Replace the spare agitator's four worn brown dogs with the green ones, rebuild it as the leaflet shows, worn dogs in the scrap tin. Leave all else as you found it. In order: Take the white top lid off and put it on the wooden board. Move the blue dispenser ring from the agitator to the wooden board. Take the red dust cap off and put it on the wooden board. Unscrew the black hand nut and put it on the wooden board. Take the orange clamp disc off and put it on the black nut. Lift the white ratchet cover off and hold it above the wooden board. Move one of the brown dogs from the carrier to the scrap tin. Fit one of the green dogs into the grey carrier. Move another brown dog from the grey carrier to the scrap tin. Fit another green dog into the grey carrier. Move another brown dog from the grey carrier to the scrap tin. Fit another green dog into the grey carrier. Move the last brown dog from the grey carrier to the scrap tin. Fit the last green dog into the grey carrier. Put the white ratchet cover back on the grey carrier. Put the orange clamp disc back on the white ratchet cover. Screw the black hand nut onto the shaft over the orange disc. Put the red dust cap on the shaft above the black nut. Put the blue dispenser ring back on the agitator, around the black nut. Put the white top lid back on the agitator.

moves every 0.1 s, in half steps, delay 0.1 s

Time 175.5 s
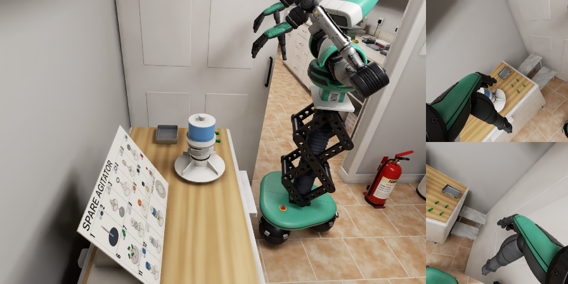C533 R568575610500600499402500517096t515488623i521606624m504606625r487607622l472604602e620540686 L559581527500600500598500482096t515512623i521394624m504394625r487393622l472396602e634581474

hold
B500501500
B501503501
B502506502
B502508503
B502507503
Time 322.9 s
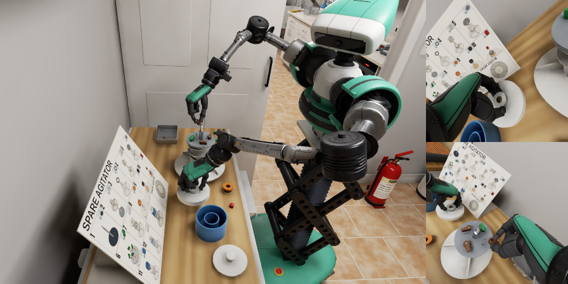C533 R490637493509598481410500456000t515536625i516558625m507544567r490541559l478541554e551570585 L494670429500600500600500509030t515477625i524432625m506432625r490457556l478458551e580592378

R434518589e511524529
R433540583500504500500e502532518
R433558572500506500500
R434570564500506500500
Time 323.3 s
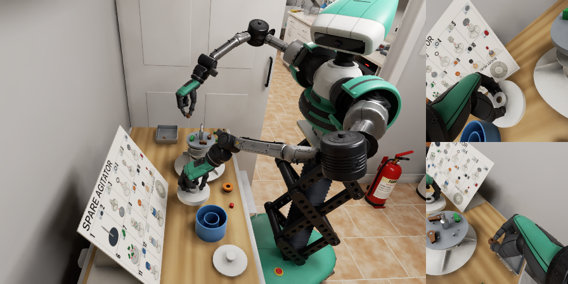C533 R476642511509598481409500459000t515536625i516558625m507544568r490541560l478541554e552576589 L494670429500600500600500509030t515477625i524432625m506432625r490457556l478458551e580592378

R437576562t501506498m500500499
R437576562501504501500t501507497i501494498r500500499
R438576560500506503500t501508497i501493498m500500498l501500499
R441576554500506503500i501492498m500500498r499501498
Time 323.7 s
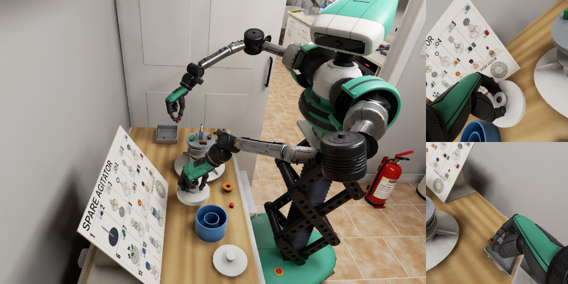C533 R464658524509598481408501462000t515537624i516558625m507544567r490541560l478541554e548588587 L494670429500600500600500509030t515477625i524432625m506432625r490457556l478458551e580592378

R455576543l500500498
R470574526m500500498r500501498e485550472
R486570512499502501500e491538478
R494562503
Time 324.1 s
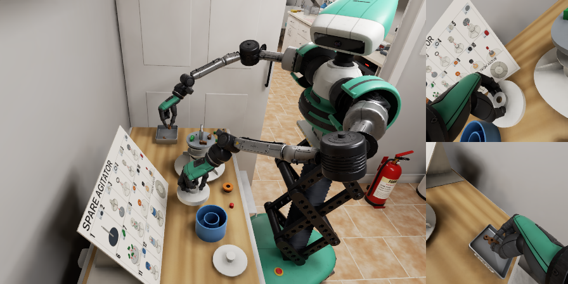C533 R455673531508598481407501464000t515537624i516558626m507544565r490542558l478541552e546598582 L494670429500600500600500509030t515477625i524432625m506432625r490457556l478458551e580592378

R500554500
R500542500t500505499i501495499m500500501
R500524500m500500502r500500501l501500501
Rr500499502l501500502
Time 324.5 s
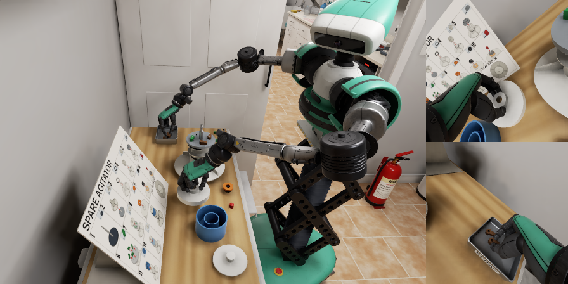C533 R455683532508598480407500464000t515537624i516558626m507544565r490542557l478541552e545604580 L494670429500600500600500509030t515477625i524432625m506432625r490457556l478458551e580592378

R501500499m500500502
Rr500499502
hold
Rt500503499i500498499
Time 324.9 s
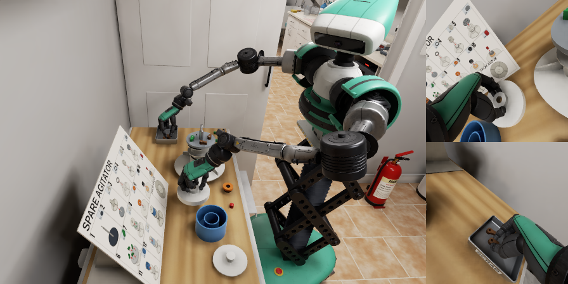C533 R455684532507598480407500464000t515536625i516558626m507544567r490541560l479541554e545604580 L494670429500600500600500509030t515477625i524432625m506432625r490457556l478458551e580592378

R500500500t500499500i500500501m500500499r500500499
Ri500501500
Rt500498500i500502500
Rt500498500i500502499
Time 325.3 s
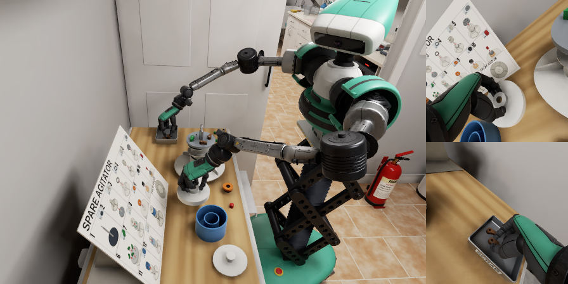C533 R455684532507598480407500464001t515535625i516559627m507544566r490541560l479541554e545604580 L494670429500600500600500509030t515477625i524432625m506432625r490457556l478458551e580592378

Rt500497500i499503500
Rt500495500i499505500m500500502r500500502l500500502
Rt500497500i499503500m500498504r500499504l500498503
Rm500499504r500499504l500499504
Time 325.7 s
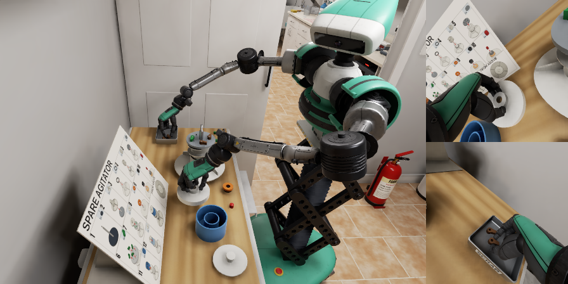C533 R455684532507598480407500464007t515531625i515563626m507544567r491541560l479541555e545604580 L494670429500600500600500509030t515477625i524432625m506432625r490457556l478458551e580592378

Rm499499504r500499504l500499503
Li498512497m501506498
Rm500500502l500500502
Rm500500502r499500501
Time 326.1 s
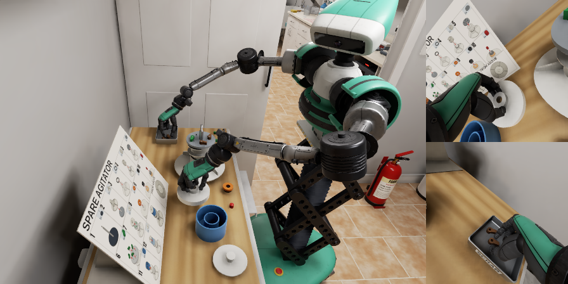C533 R455684532507598480407500464008t515530625i515564626m506543572r491540565l479539559e545604580 L494670429500600500600500509030t515477625i524432625m506432625r490457556l478458551e580592378

R500498500m500501502
R500496500
R500494500
R501482501
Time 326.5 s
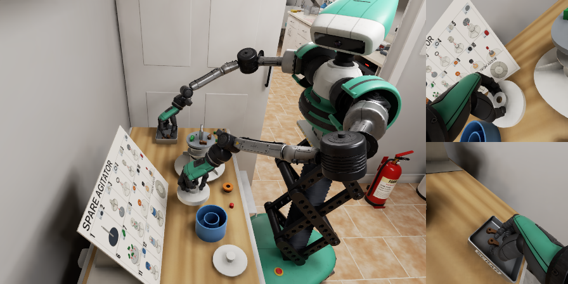C533 R455683531507598480407500464008t515530625i515564626m506543574r490540566l478539560e545604580 L494670429500600500600500509030t515477625i524432625m507432625r490457556l478458551e580592378

R501462501
R504444501
R511438500500498500500
R525450499501488499500
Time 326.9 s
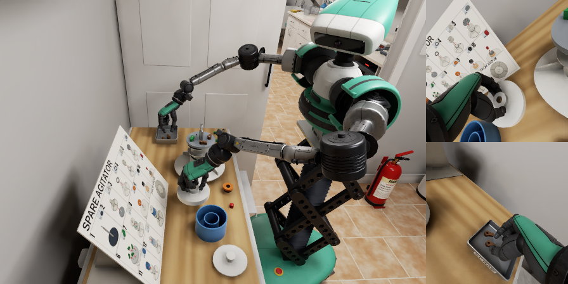C533 R456674532507598480407500464008t515530625i515564626m506543574r490540566l478539560e546598583 L494670429500600500600500509030t515477625i524432625m507432625r490457556l478458551e580592378

R540472499501474499500e515488528
R551492498500464500500e517502529
R555500497497460500500
R557504498499460499500
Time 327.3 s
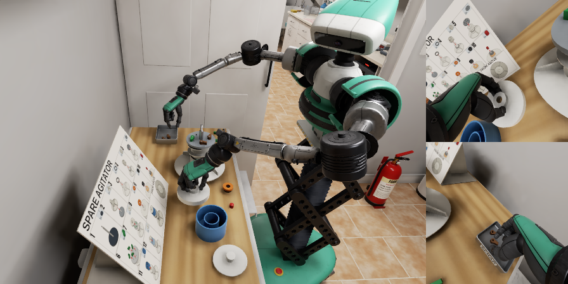C533 R465671531511598483416500445008t515530625i515564626m506543574r490540566l478539560e550597589 L494670429500600500600500509030t515477625i524432625m507432625r490457556l478458551e580592378

R555500497499462499500
R556502495500462500500
R556502495500460500500
R556504495499460499500
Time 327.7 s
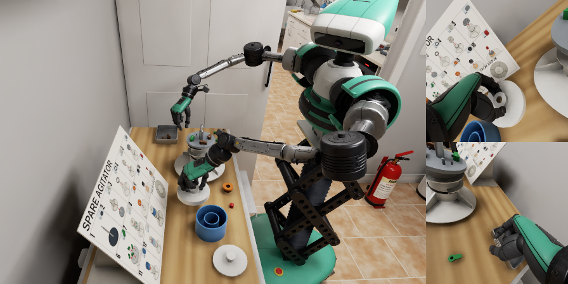C533 R476671531515598487434500425008t515530625i515564626m506543574r490540566l478539560e554600594 L494670429500600500600500509030t515477625i524432625m507432625r490457556l478458551e580592378

R555502497499460499500
R555504497499462499500e507502510
R555502497500462500500
R554508498501462499500
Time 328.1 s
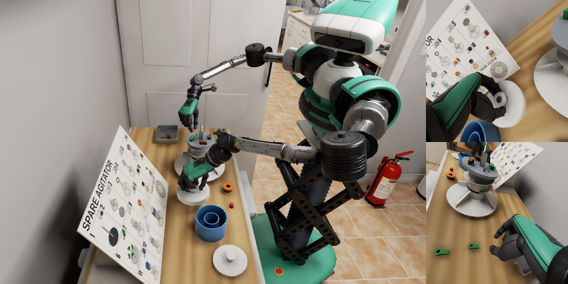C533 R488672530518598491457500410008t515530625i515564626m506543574r490540566l478539560e556601597 L494670429500600500600500509030t515477625i524432625m507432625r490457556l478458551e580592378

R551514495500460497500
R539526496500460497500
R523538496499462499500
R507534498500470500500
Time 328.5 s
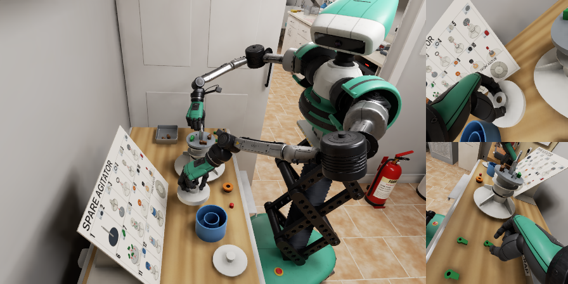C533 R496677530521598496483500402008t515530625i515564626m506543574r490540566l478539560e555604595 L494670429500600500600500509030t515477625i524432625m507432625r490457556l478458551e580592378

R501520499500484500500
hold
hold
hold
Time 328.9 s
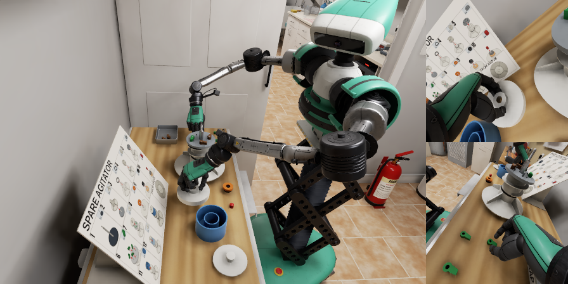C533 R496679529521598498490500401008t515530625i515564626m506543574r490540566l478539560e554606593 L494670429500600500600500509030t515477625i524432625m507432625r490457556l478458551e580592378

hold
R499506499500512500500
R497514494500524500500
R498518496500524500500
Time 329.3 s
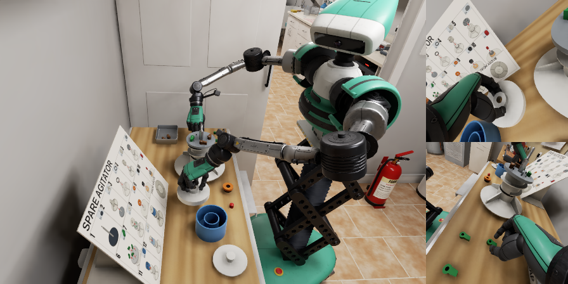C533 R495681529521598496482500402008t515530625i515564626m506543574r490540566l478539560e555606594 L494670429500600500600500509030t515477625i524432625m507432625r490457556l478458551e580592378

R501518496500514500500e503498503
R501518499500506500500
R499516499
R500512500 Lt503483496m499506497
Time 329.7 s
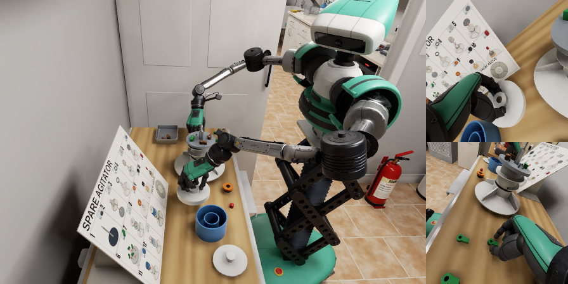C533 R495684528521598495476500403008t515530625i515564626m506543574r490540566l478539560e555607594 L494670429500600500600500509030t515477625i524432625m507432625r490457556l478458551e580592378

hold
hold
hold
hold
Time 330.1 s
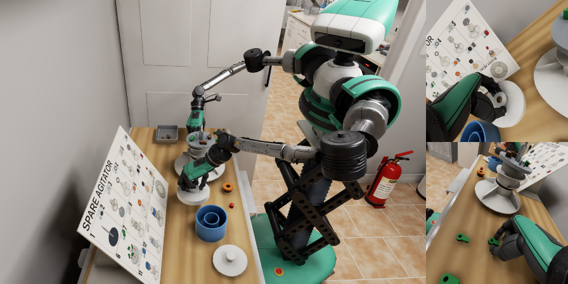C533 R495685528520598495476500403008t515530625i515564626m506543574r490540566l478539560e555607594 L494670429500600500600500509030t517478625i524432625m506433624r490457556l478458551e580592378

Rt501504500i501495500 Lt500482496m500505499
Rt500506500i501493500
Rt500506500i501493500
Rt500506500i501492500
R500496500t500502499i500496499
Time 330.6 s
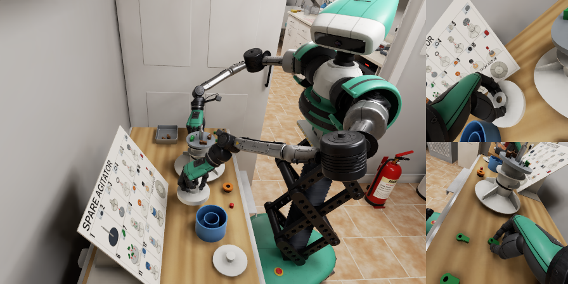C533 R495685528520598495476500403001t515535625i516558626m506544574r490540566l478539560e555607594 L494670429500600500600500509030t515477625i524432625m506433625r490457556l478458551e580592378

R500492500t501506498i501492497m500500499r500501499l501500499
R501482501t501508497i501491496m500500497r500500497l501500497
R501472501t501511497
R501462501t501510497m500500497r500500497
